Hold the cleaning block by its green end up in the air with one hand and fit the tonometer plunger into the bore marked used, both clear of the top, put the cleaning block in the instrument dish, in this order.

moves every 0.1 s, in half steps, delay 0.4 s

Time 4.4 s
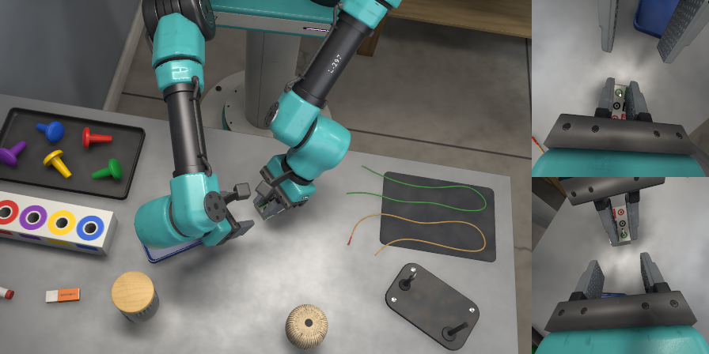C564 R502753353560571538554500416058 L515759358451582469446500584020

hold
hold
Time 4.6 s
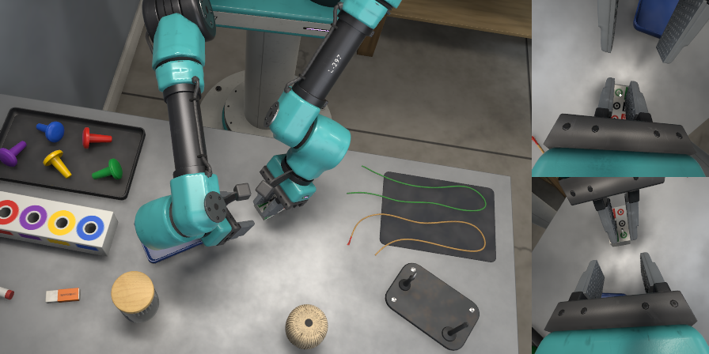C564 R502754353560571538554500416058 L515759358451582469446500584017

hold
hold
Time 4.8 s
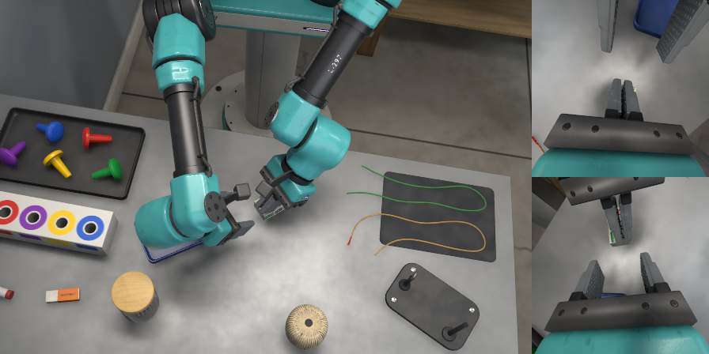C564 R502754353560571538554500416058 L515759358451582469446500584003

L500492500
L500484500
L500476500
R501500502 L500474500
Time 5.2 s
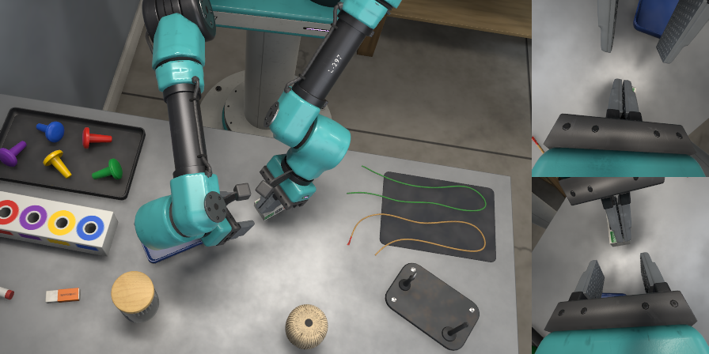C564 R502754353560571538554500416058 L515759358451582469446500584001

R505504503 L501470502
R512510508 L507470505
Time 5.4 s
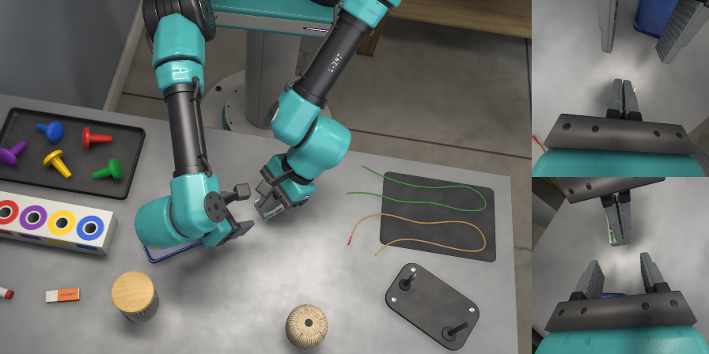C564 R502754353560571538554500416058 L515758358451582469446500584001

R524520517 L526472517
R533528522 L545478528
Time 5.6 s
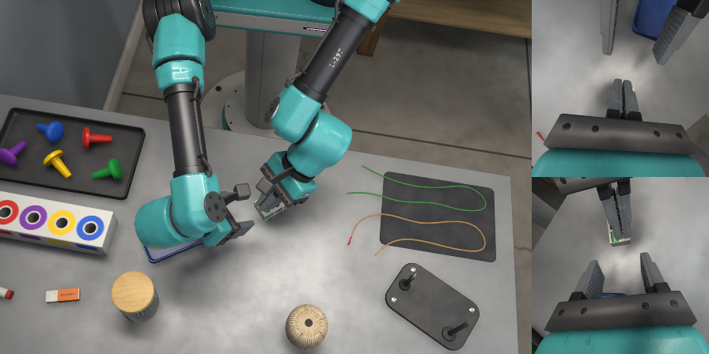C564 R502754353560571538554500416058 L515755358451582469446500584001

R535528521 L549482530
R526524517 L538488526
